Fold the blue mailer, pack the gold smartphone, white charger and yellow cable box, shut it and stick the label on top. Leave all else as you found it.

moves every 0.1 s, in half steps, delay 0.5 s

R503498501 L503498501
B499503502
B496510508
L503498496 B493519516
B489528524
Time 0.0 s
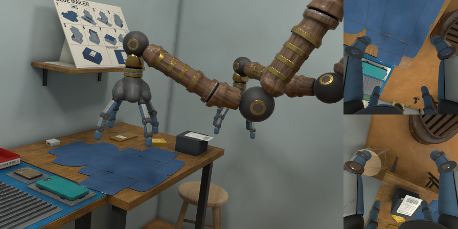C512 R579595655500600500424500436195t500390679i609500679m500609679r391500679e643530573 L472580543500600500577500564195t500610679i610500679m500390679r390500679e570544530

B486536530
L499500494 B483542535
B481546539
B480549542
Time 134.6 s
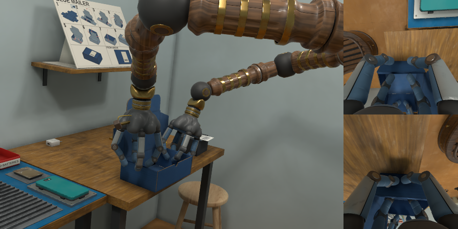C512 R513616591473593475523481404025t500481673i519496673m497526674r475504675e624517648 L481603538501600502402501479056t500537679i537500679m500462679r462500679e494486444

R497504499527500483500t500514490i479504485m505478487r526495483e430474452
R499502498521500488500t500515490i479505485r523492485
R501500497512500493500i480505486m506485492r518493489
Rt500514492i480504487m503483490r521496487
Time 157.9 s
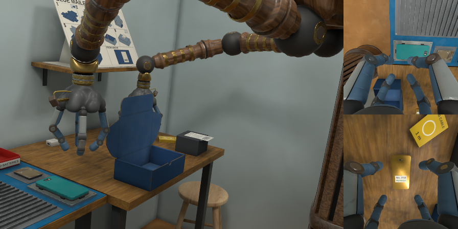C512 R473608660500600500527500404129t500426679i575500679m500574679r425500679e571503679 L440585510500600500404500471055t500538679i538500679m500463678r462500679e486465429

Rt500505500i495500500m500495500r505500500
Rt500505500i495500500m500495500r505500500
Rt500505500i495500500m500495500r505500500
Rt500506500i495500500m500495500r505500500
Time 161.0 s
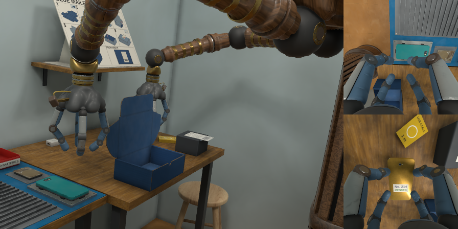C512 R485596654499600501528501404084t500449678i553504678m503553678r448496678e579493686 L440585510500600500404500471055t500538679i538500679m500463678r462500679e486465429

R583500439e518502508
R570500428e501504502
R556498420e484504493
R541500410e462510482
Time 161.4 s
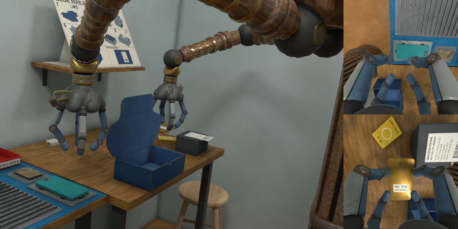C512 R504595644499600501528501404084t500449678i553504678m503553678r448496678e590489693 L440585510500600500404500471055t500538679i538500679m500463678r462500679e486465429

R527500406
R509498403500500500500
R493498403
R475498406e417518446
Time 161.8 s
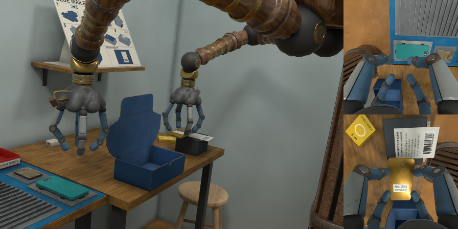C512 R521595630499600501527501404084t500449678i553504678m503553678r448496678e595488695 L440585510500600500404500471055t500538679i538500679m500463678r462500679e486465429

R460498413e418518441
R448498417e420516435
R441498423e427516436
R435498426e433520434
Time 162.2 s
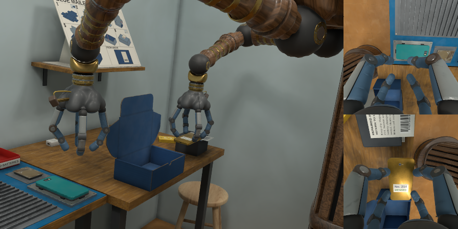C512 R527595610499600501527501404084t500449678i553504678m503553678r448496678e585491690 L440585510500600500404500471055t500538679i538500679m500463678r462500679e486465429

R434498427e436512431
R436506431
R438512436
R454514450
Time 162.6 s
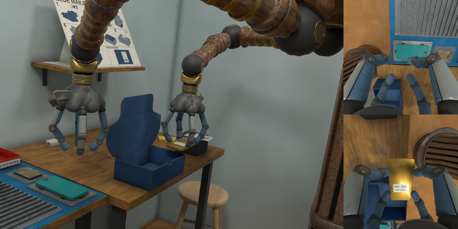C512 R518595590499600501527501404084t500449678i553504678m503553678r448496678e566494677 L440585510500600500404500471055t500538679i538500679m500463678r462500679e486465429

R472512467
R489504488
hold
R503496501
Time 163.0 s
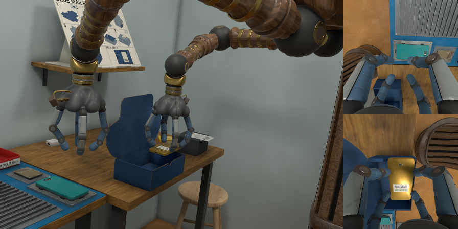C512 R503596574500600501527501404084t500449678i553504678m503553678r448496678e552498661 L440585510500600500404500471055t500538679i538500679m500463678r462500679e486465429

R503498501499500503500e499498498
Re499498498
hold
hold
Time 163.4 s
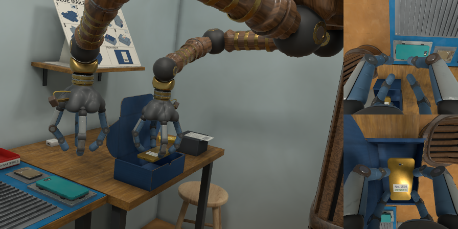C512 R495599566500600501527501404084t500449678i553504678m503553678r448496678e546501653 L440585510500600500404500471055t500538679i538500679m500463678r462500679e486465429

hold
R503496501
hold
hold
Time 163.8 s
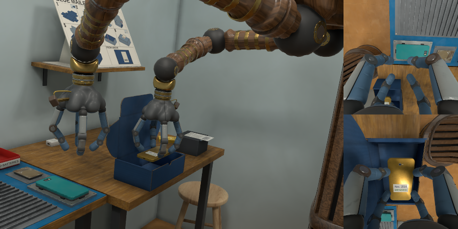C512 R495599566498600501527501404084t500449678i553504678m503553678r448496678e546501653 L440585510500600500404500471055t500538679i538500679m500463678r462500679e486465429

hold
R496514505
R489532509
R489548509e494526485
R491556508
R496552505
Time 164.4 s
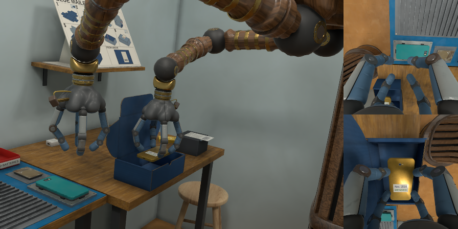C512 R495599566498600501527501404084t500449678i553504678m503553678r448496678e546501653 L440585510500600500404500471055t500538679i538500679m500463678r462500679e486465429

R502546503
R503534501
R502524499
R503514501
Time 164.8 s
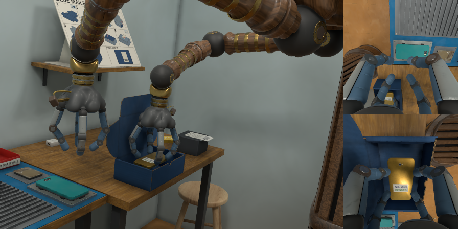C512 R493607567499600501527501404084t500449678i553504678m503553678r448496678e546504652 L440585510500600500404500471055t500538679i538500679m500463678r462500679e486465429

R503508501
hold
hold
Ri491496498r509504498
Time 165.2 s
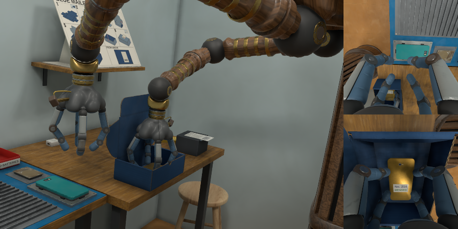C512 R492617567499600501527501404084t500449678i553504678m503553678r448496678e546511650 L440585510500600500404500471055t500538679i538500679m500463678r462500679e486465429

Rt500502499i495496499m497495499r505504499
Rt500495500i502496500m497503500r497504500
Rt500491501i508496501m497508501r492504501
Rt500490501i509496501m496509501r491504501
Rm498508501r492502501
Rt500496500m499503500r497501500
Ri501500500m500501500r499500500
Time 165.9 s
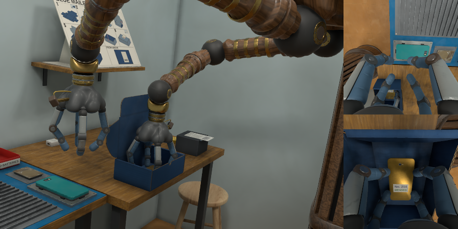C512 R492619567499600500527501404084t500449678i553504678m503552678r448496678e546513650 L440585510500600500404500471055t500538679i538500679m500463678r462500679e486465429

hold
hold
R503494501
R503486501
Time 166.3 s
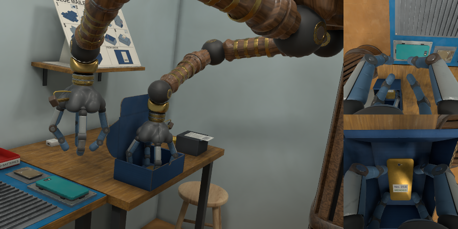C512 R492619567498600501527501404102t500439679i560500679m500560679r440500679e546513650 L440585510500600500404500471055t500538679i538500679m500463678r462500679e486465429

R503478501e495482498
R503466501t500501500
R504454500
R508440498
R511430496
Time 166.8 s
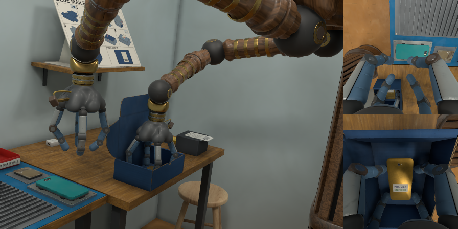C512 R492618567498600501527501404104t500438679i561500679m500561679r439500679e546512650 L440585510500600500404500471055t500538679i538500679m500463678r462500679e486465429

R515442494e497470502
R514460492e495472498
R510478497e494486494
R504492500e498502497
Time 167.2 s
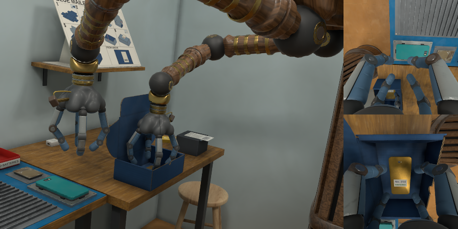C512 R492610567498600501527501404104t500438679i561500679m500561679r439500679e546508651 L440585510500600500404500471055t500538679i538500679m500463678r462500679e486465429

hold
hold
R514492513t500498500i503500500m500503500r497500500 L492500507499506503500t500503500i503500500m500496500r497500500
R527486528500502500500t500492500i508500500m500508500r492500500 L480502514498512505500t500509500i509500500m500491500r491500500
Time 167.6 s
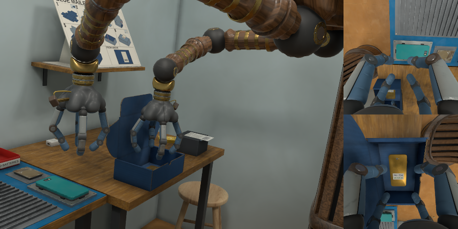C512 R495599566498600501527501404104t500438679i561500679m500561679r439500679e546500653 L440585510500600500404500471055t500538679i538500679m500463678r462500679e486465429

R544482549t500489500i511500500m500511500r489500500 L466506526496520509500t500514500i514500500m500486500r486500500
R559482563500502500500e546484561 L454508537496528514500t500516500i517500500m500483500r483500500e472514544
R569488573500504500500e555482568 L452510550495530516500t500517500i518500500m500481500r482500500e467512555
R572496574499504498500e562488568 L458510560495530516500t500517500i519500500m500481500r481500500e467514560
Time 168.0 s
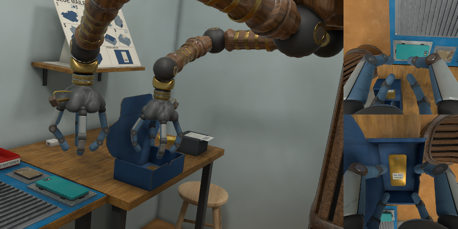C512 R495599566498600501527501404104t500438679i561500679m500561679r439500679e546500653 L440585510500600500404500471056t500538679i538500679m500463678r462500679e486465429

R568498576501504497500e565490566 L466510565494530515500t500516500i517500500m500483500r483500500
R565498578501504497500e571490565 L472510569495532516500
R559498584e577490562 L481512573495532516500
R550500589499504498500e577486555 L490510575495530516500
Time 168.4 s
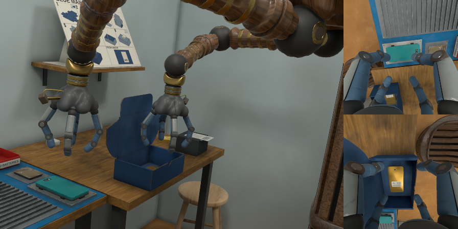C512 R505595578498600501525501403124t500428679i571500679m500571679r429500679e554497663 L431587516493600498401492488087t500554679i553500679m500447679r447500679e482467435

R533500594 L495510576497530515500
R517498599502504499500 L499510576497530515500r499500500
R502500598502504499500 L502512577495530516500
R491500597500504500500e554486527 L505510578495530516500e483514567
